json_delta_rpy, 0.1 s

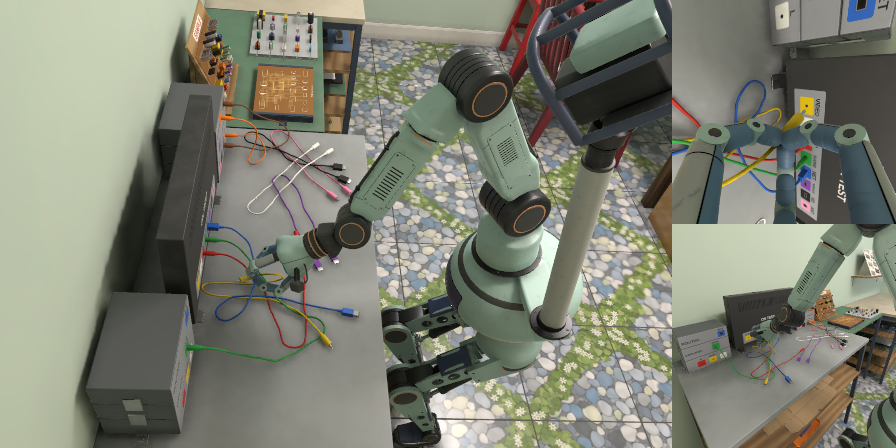R 536 148 110, 79 7 -60, 54 -55 64, 1, tips 0 -10 133, 5 3 130, -7 6 133. Base. Camera 481 931 1123, -9 -68 -73, -100 4 9

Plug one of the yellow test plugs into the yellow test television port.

{"arm": {"position": {"x": 7.7, "y": -1.3, "z": -2.5}, "rotation": {"roll": 2.0, "pitch": 1.4, "yaw": -2.8}, "grip": 0.00}}
